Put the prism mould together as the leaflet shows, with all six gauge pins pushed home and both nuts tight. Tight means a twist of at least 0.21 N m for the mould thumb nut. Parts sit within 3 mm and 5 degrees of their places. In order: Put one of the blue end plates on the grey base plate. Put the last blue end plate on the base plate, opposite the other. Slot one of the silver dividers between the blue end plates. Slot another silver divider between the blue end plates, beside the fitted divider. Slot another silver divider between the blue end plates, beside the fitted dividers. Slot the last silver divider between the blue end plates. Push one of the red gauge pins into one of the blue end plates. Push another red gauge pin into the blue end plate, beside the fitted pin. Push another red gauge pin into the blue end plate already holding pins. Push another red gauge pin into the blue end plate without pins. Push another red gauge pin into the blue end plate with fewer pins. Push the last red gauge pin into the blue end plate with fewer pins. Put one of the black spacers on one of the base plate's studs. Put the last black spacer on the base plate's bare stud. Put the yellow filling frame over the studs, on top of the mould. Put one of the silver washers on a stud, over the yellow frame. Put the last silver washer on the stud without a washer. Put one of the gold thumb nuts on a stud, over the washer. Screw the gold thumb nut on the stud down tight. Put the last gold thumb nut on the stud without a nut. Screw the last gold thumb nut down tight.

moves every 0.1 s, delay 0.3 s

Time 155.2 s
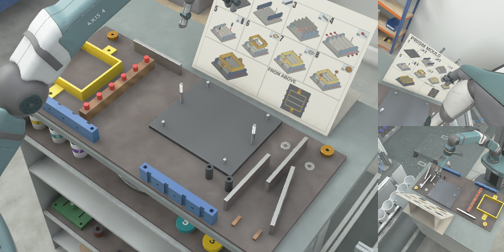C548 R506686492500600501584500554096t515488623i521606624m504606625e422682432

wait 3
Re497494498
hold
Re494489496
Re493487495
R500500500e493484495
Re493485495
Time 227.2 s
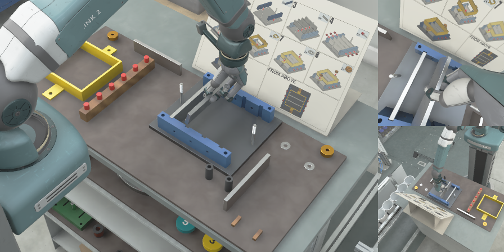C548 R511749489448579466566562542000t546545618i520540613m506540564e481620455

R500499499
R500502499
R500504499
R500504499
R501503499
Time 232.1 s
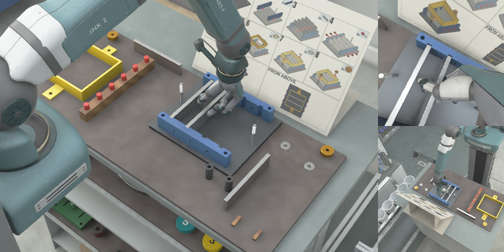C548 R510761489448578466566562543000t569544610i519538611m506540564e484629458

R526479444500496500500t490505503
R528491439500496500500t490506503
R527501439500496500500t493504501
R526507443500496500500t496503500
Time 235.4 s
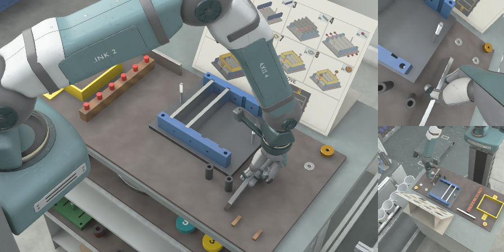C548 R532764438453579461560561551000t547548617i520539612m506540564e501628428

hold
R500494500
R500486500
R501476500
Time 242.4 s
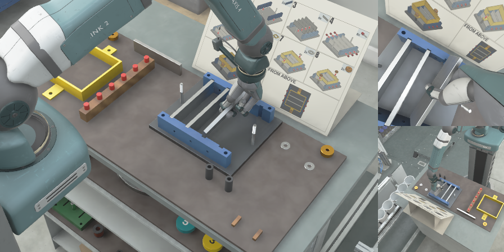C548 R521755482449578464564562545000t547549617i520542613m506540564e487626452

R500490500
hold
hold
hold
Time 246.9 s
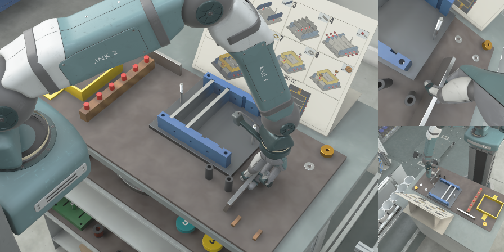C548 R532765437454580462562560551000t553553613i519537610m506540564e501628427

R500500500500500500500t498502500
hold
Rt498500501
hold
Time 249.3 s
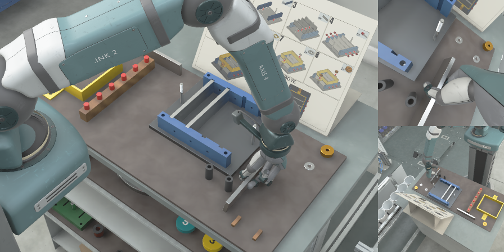C548 R532765438454580461561560551000t552548614i520536611m506540564e501628428

Rt497514494
Rt497512495
Rt494510497
Rt484509499
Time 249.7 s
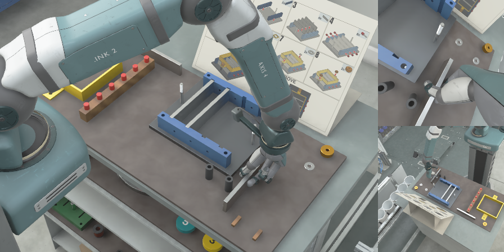C548 R532764439454580461561560551000t552554612i520538612m506540564e500628428

Rt485505501i500500499
Rt487500502
Rt490496504i500496495
Rt492491505
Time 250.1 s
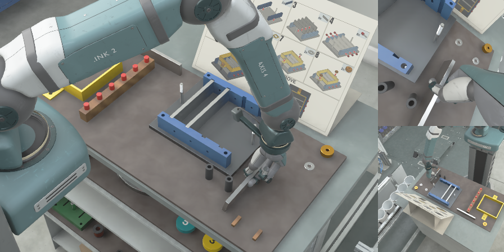C548 R532764439454580461561560552000t547562609i520540613m506540564e500628428

hold
hold
hold
hold
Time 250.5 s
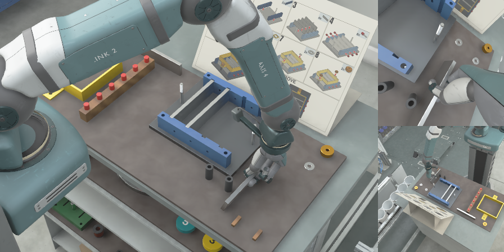C548 R532764439454580461561560552000t547557610i520540612m506540564e500628428

Rt486510499
Ri500497496
Rt487510499
Ri499495495
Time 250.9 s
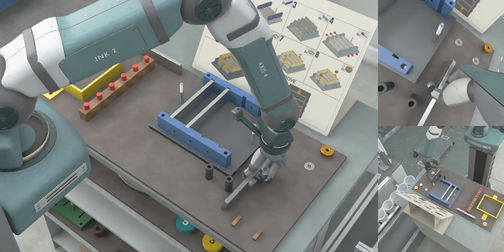C548 R532764439454580461561560551000t546554612i520540612m506540564e500628428

Rt487508499i499494495
hold
Rt483511497
Rt480513497
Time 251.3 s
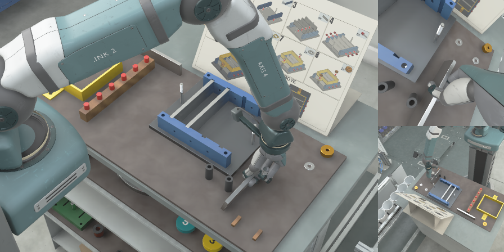C548 R532764438454580461561560551000t546556612i520542612m506540564e500627428

Rt481514496
hold
Rt485510498i499495496
hold
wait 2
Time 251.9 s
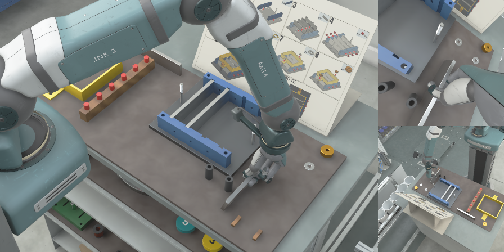C548 R532764438453580461561560551000t546556612i520542612m506540564e500628428

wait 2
R500493501
R500485501
R501475501
R500469500
R501469500
R500475500
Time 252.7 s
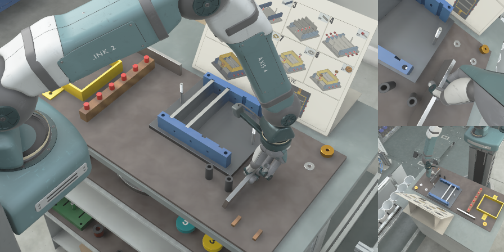C548 R532760439454580461561560551000t545557612i521544613m506540564e499625428

R500486500
hold
R500498500
hold
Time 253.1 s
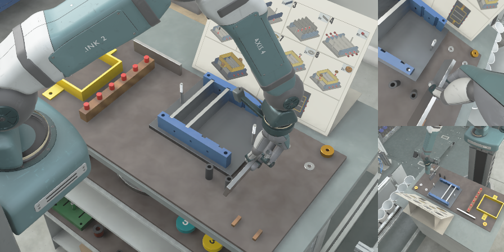C548 R532749439454580461561560552000t545557612i521544613m506540564e495616427

R500497502
R497488512
R494478525500499501500
R490473538
R488475545499500502500
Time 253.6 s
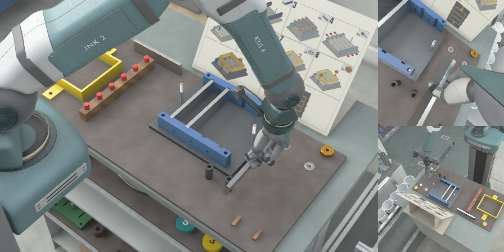C548 R532749439454580461561560551000t545557612i521544613m506540564e495615427

R487481550499500502500
R487487552
R486496552499500501500
R487506549499500501500
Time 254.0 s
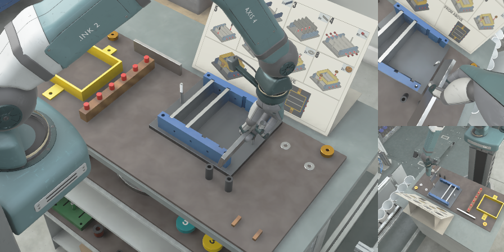C548 R528739453453579460560562552000t545557612i521544613m506540564e489610434

R491517537499500501500
R494525523
R498526510
R500521502
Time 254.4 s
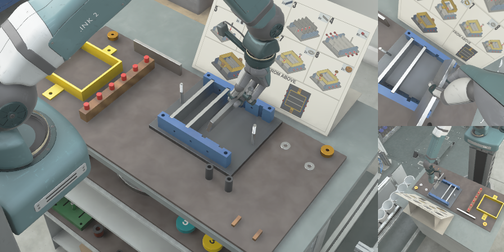C548 R523737475452577459558563551000t545557612i521544613m506540564e484613446

R500511499
R500503499
hold
hold
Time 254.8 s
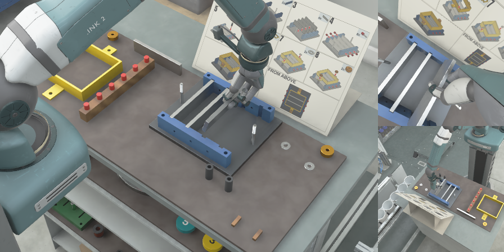C548 R521747482451577458558564550000t545557612i521544614m506540564e486622451

R500500499t491505500i499495497
R500501498500501500500
R500503498
R501504498t490507499
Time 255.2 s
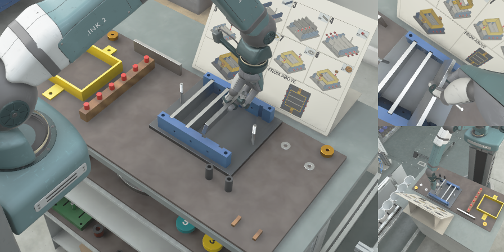C548 R521749481451577458558564550000t545557612i521544614m506540564e486623451

R502504499
R503503498t493505499i499497497
R502502498
R500502500
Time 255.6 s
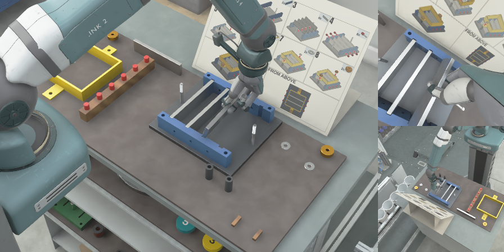C548 R521751481451577459559564550000t547556613i522544614m506540564e487624451

R498503502
R496504503500499500500
R495506503500498501500
R495507503
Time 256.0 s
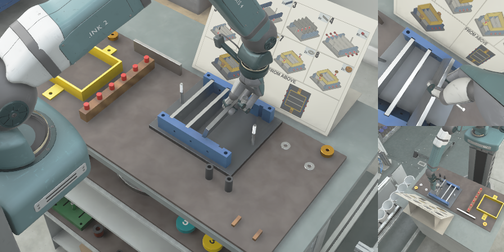C548 R522751481451577459559564549000t548555612i521543612m506540564e487625451

R495508502
R496510501
R497511501
R498511501
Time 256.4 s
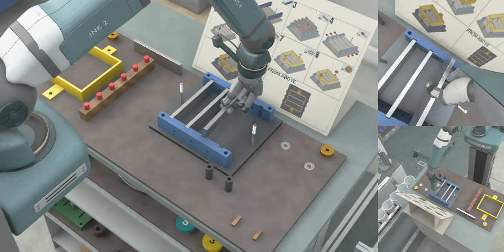C548 R521752482451577459559564550000t548553613i520540611m506540564e487625452

R499509500
R500508500
R500509499
R499510499500499501500
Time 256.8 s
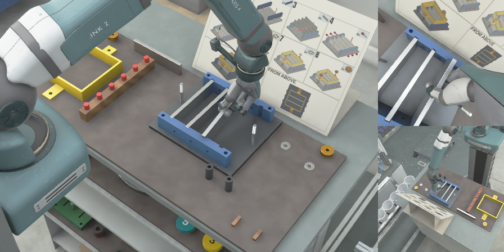C548 R520755482451577459558564550000t548552614i520539610m506540564e487627453

R501500501500500500500
R500499500500500501500
Rt494507499
hold
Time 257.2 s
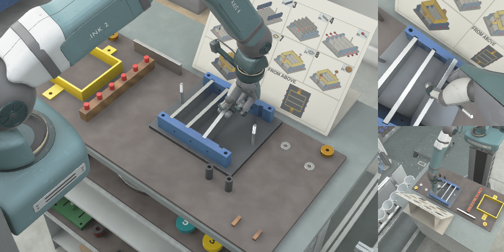C548 R520756482452578459559563551000t548551614i519539609m506540564e488628453

Rt493506499
Ri500501501
R500501500
R500497499500499501500
R500492499
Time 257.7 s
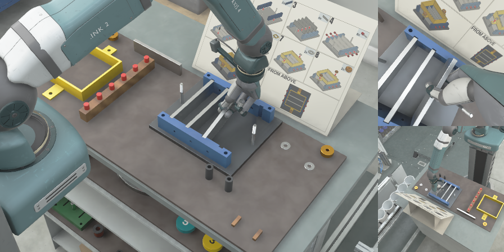C548 R520756482452577459559564550000t548551614i520540610m506540564e487627453

R500488500i500500499
R500486500t495503500i500497497
R500486500i500499499
R500487500
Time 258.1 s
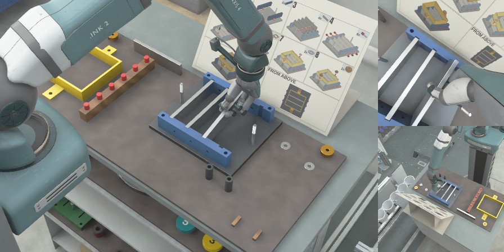C548 R520754482452577458558564551000t545555613i520542612m506540564e487626453

R500488500
R500488500
R500491499
hold
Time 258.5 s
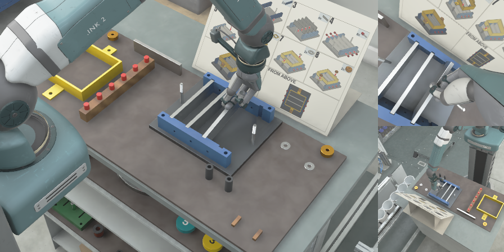C548 R520748482452577458558564551000t541557613i520540610m506540564e486622452

hold
hold
R504492485 B500500500
R508484469501500499500
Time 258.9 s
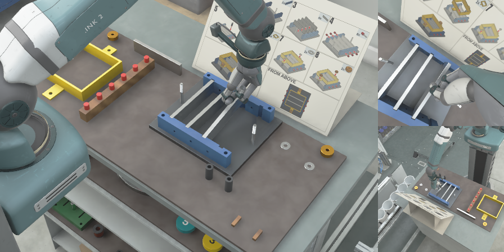C548 R520745482452577458558564551000t541557613i520540610m506540564e485619451

R511482458
R513484454501500499500
R513488453501500499500
R513492453501500499500
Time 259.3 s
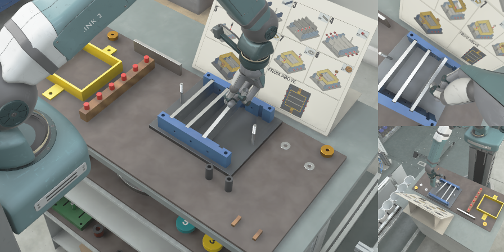C548 R522741476452577459558563551000t541557613i520540610m506540564e485615447

R513497452501500499500
R513503454
R509518467500500499500
R505532481
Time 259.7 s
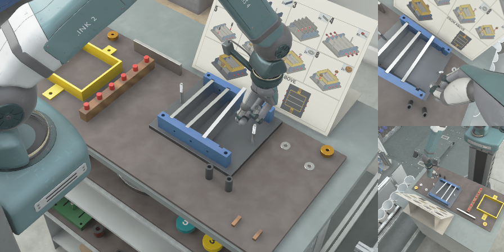C548 R527736456453579460560561552000t541557613i520540610m506540564e487608435

R502533493500500500500
R500526498
R500514500
hold
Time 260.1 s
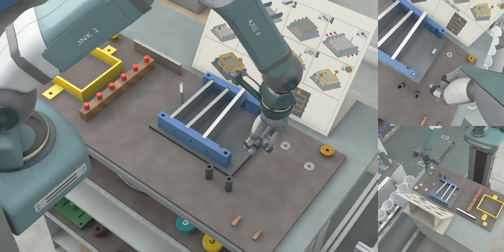C548 R531743441454580461560560552000t541557613i520540610m506540564e492611428

hold
hold
hold
R500503500
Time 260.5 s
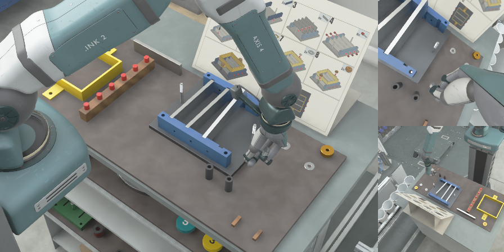C548 R531750441454580461560560552000t541557613i520540610m506540564e495616428

R500505500
R500506500
R500506500
R500506500
R500506500
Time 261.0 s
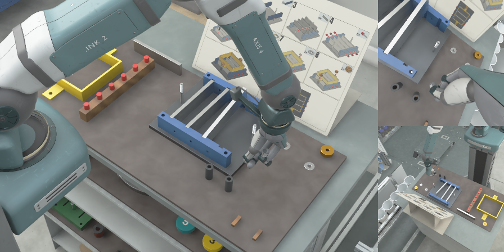C548 R531751441454580461560560552000t541557613i520540610m506540564e495617428

R500506500
R500506500
R500506500
R500506500
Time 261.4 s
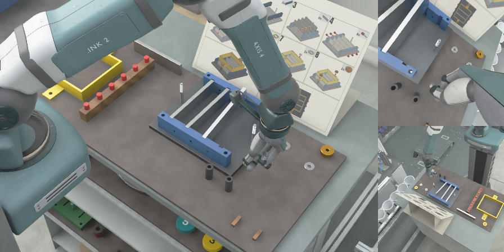C548 R531754441454580461560560552000t541557613i520540610m506540564e496619429

R500506500
R500506500
R500504500
hold
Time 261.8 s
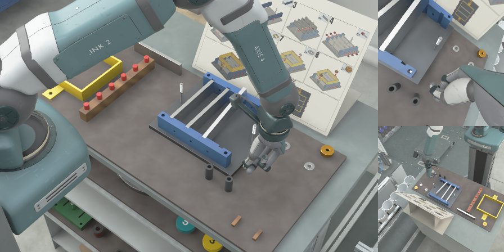C548 R531757441454580461560560552000t541557613i520540610m506540564e497621429

hold
Rt504501499
Rt507501498
Rt507501497
Rt506501497
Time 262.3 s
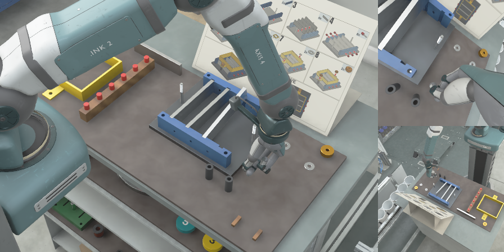C548 R531758441454580461560560552000t541557613i520540610m506540564e498622429

Rt506501498
Rt506500498
hold
Rt502500499
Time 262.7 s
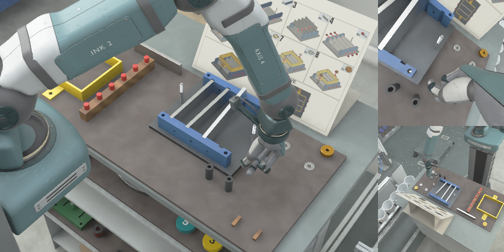C548 R531758441454580461560560552000t549559610i520540610m506540564e498622429

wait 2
Rt497494505i499497501
hold
Ri500498501
Rt498498502i500500501
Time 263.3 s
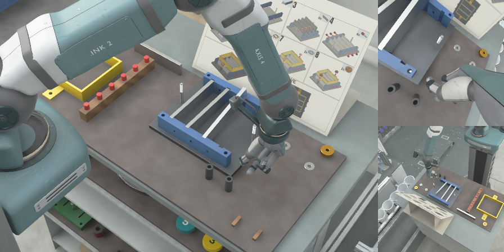C548 R531758441454580461560560552000t555559608i520540610m506540564e498622429

Rt499499501
Rt500499501
Rt500499501
hold
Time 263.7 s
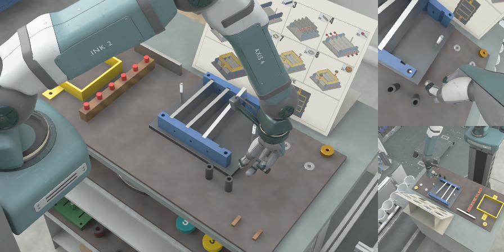C548 R531758441454580461560560552000t552553613i520538611m506540564e498622429

hold
R501503499
R501505498
R501506498
R501506498
R501507498
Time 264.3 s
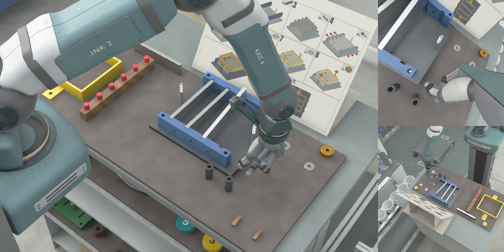C548 R531758441454580461560560552000t551552614i519538612m506540564e498623429

R501506498
R502506498
R502506498500501500500
R501506498
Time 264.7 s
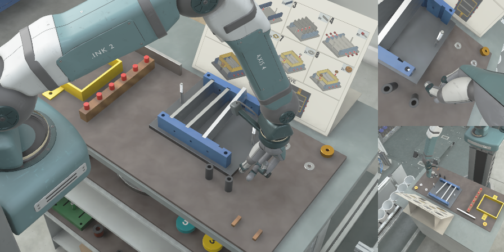C548 R531761440454580461560560552000t551552615i519538612m506540564e499625429

R501506498
hold
hold
hold
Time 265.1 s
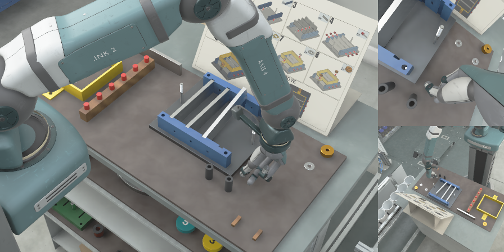C548 R532763439454580461561560551000t551552615i519538612m506540564e500627429

Rt483508500
hold
Rt483507499
Rt484505498
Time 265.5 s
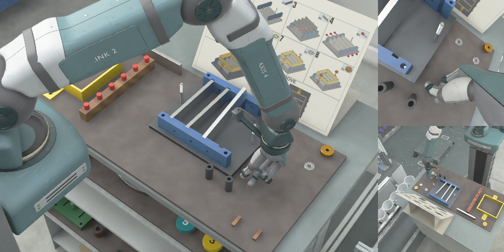C548 R532765439454580461561560551000t551552615i519538612m506540564e500628428

Rt484506498
Rt487506498
hold
hold
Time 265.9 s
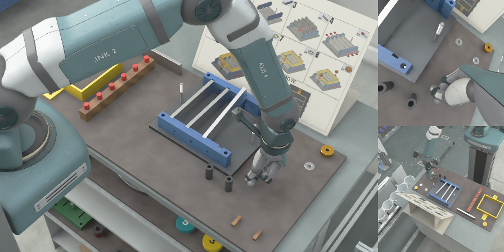C548 R532765439454580461561560551000t535555616i519537611m506540564e500628428

hold
Rt486508496
hold
hold
hold
Rt487511494
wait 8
R500482500
R498465504500500499500
R491460521502500496500
R483468540503500493500
R478479554505500492500
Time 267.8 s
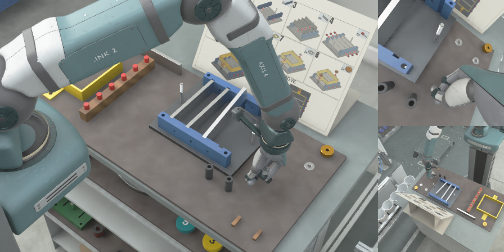C548 R532764439454580461561561551000t534555615i518536610m506540564e500626428

R476490557506500491500
R478495552506500492500
R481496545506501494500
R485497536505501496500
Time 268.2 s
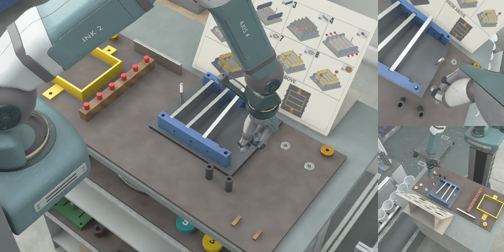C548 R527749453461585465566552554000t534555615i518536610m506540564e490612435

R488498526504501497500
R493499514
R497500505501500499500
hold
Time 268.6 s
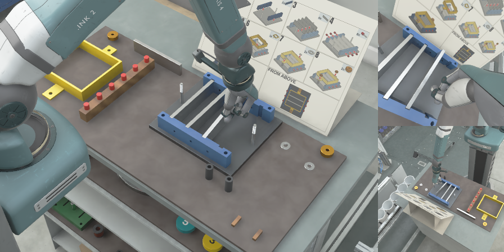C548 R519747473470591472571541558000t534555615i518536610m506540564e482610444

hold
hold
hold
Rt499497503
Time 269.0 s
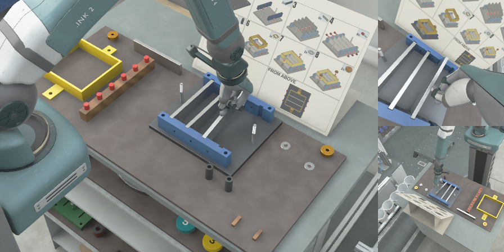C548 R518747476471592474572539558000t534555615i518536610m506540564e481609446

Rt500497503
hold
Rt500498502
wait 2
Rt500499501
hold
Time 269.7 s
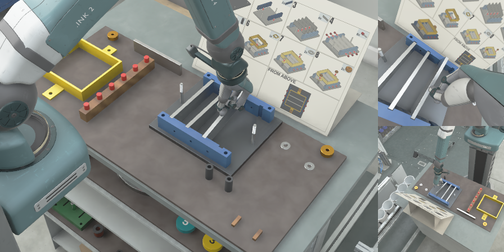C548 R518747476471592474572539558000t538552618i519537611m506540564e481609446

hold
Rt499489504
Rt502483504
Rt502483503
Rt503484501
Rt503484500
Rt504485500
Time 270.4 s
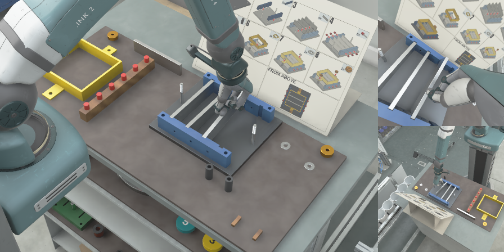C548 R518747476471592474572539558000t539543621i519538612m506540564e481609446

Rt505490499
Rt506495499
Rt506498498
Rt506500498
